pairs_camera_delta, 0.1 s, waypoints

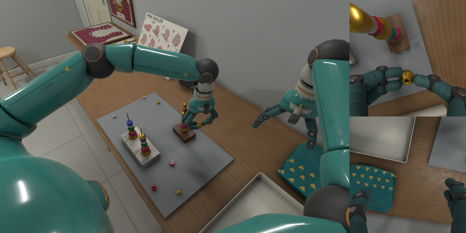R 314 48 536, 1 70 71, -80 -42 42, 126, tips 0 -75 146, 12 74 147, -12 74 147. L 93 35 692, 2 70 72, 96 -20 18, 16, tips 0 17 129, 12 -16 131, -12 -16 130. Base. Camera 642, -2 -71 -71

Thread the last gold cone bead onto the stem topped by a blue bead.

R: position x=-1 y=+0 z=-1 rotation rx=-0.4 ry=+0.5 rz=-0.5 | L: position x=-21 y=-25 z=-22 rotation rx=-0.4 ry=-1.5 rz=-0.9 grip=-3 thumb thumb_x=+0 thumb_y=-2 thumb_z=-1 index index_x=+0 index_y=+2 index_z=-1 middle middle_x=+0 middle_y=+2 middle_z=-1 | base forward=+0 left=-1 turn_left=+0.0
